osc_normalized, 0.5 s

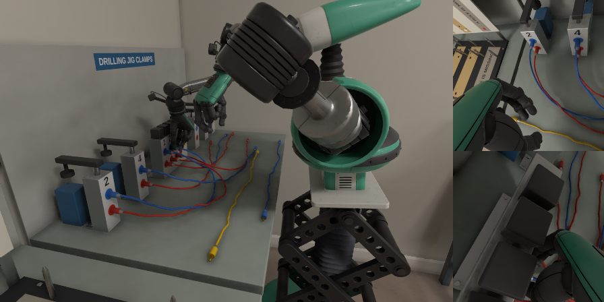R 579 -94 962, 9 37 -92, -12 -92 -38, 11, tips 14 35 123, 24 61 126, 6 61 125, -10 40 61, -21 40 55. L 343 142 1126, -15 -23 -96, -69 -67 27, 25, tips 15 -27 124, 24 -66 125, 6 -67 125, -10 -40 66, -22 -39 60. Base. Camera 138 804 1310, 24 -91 -35, -97 -25 0

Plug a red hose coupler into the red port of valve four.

[-0.002, -0.002, -0.002, 0.000, 0.000, 0.000, 0.48, 0.001, -0.010, 0.000, -0.003, 0.008, -0.002, -0.001, 0.007, -0.003, 0.001, -0.003, 0.007, 0.000, -0.004, 0.016, 0.000, 0.000, 0.000, 0.000, 0.000, 0.000, 0.49, 0.000, 0.000, 0.000, 0.000, 0.000, 0.000, 0.000, 0.000, 0.000, 0.000, 0.000, 0.000, 0.000, 0.000, 0.000, -0.002, 0.000, -0.001]
